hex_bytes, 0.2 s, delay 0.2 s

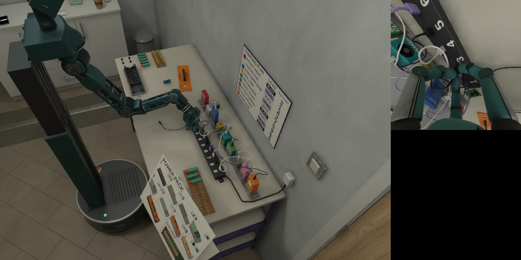R 23 1211 1027, 28 96 7, -74 17 66, 4, tips 0 -8 136, 13 7 152, -7 4 136. Base. Camera 1298, 1 77 64, 100 -1 0

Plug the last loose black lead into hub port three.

7A67C782A8477EA814FDA800800800800800800800800800800800800
